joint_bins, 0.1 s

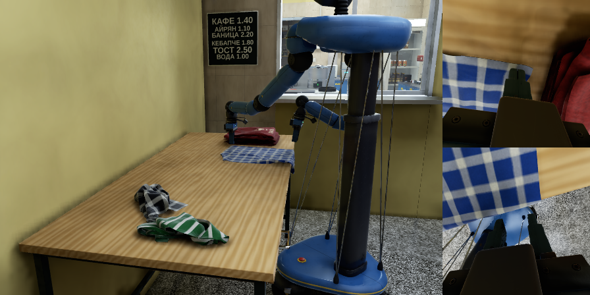R joints -34 -10 129 1 -111 0, 331 -45 879, 12 10 -99, 56 -83 -2, 35. L joints -5 46 41 0 -87 40, 677 159 833, 0 0 -100, 56 -83 0, 0. Torso joints 676. Base. Camera -1077 1521 1359, 78 -57 -25, -59 -81 -2

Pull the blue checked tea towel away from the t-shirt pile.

128 128 128 128 128 128 96 128 128 129 128 127 128 13 128 128 128 128
